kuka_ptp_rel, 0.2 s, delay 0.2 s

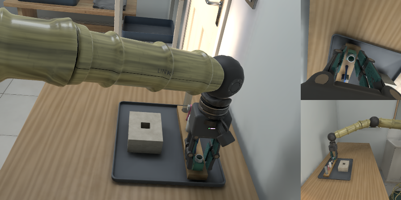R joints 98 1 56 46 -59 -73 -63, 973 55 54, -1 0 -100, -98 -18 1, 35. Torso joints 611. Base. Camera 885 -496 582, -7 82 -57, 98 15 10

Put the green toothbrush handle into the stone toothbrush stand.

PTP_REL {A1 0.12, A2 0.01, A3 0.01, A4 0.04, A5 0.05, A6 -0.08, A7 0.00}
GRIP(0.0)
